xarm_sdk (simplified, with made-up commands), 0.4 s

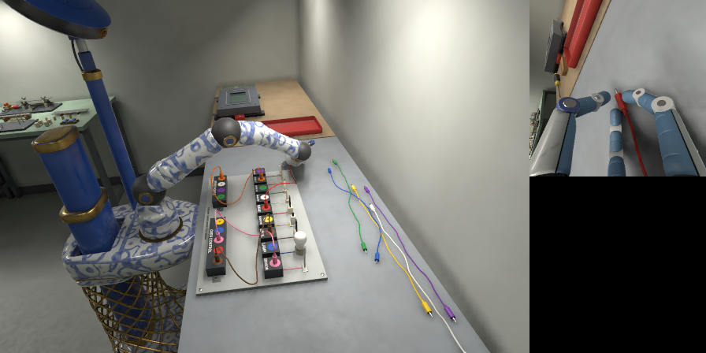R 604 330 16, -4 83 -55, 3 -55 -84, 22, tips 0 -21 147, 17 6 146, -17 6 146. Base. Camera 412 -934 702, 4 85 -52, 99 -9 -7
arm.set_servo_cartesian([603.6, 329.7, 16.1, -123.4, -0.1, 2.7])
arm.set_gripper_position(132)
arm.move_thumb(0.0, -20.8, 146.5)
arm.move_index(17.3, 6.0, 145.7)
arm.move_middle(-17.1, 6.0, 145.6)
base.move(0.0, 0.0, 0.0)

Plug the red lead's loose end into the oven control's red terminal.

arm.set_servo_cartesian([603.0, 331.7, 12.2, -123.5, 0.0, 3.2])
arm.set_gripper_position(1)
arm.move_thumb(0.0, -22.7, 146.5)
arm.move_index(-0.5, 1.3, 139.2)
arm.move_middle(1.5, 1.5, 138.6)
base.move(0.1, 0.1, 0.0)
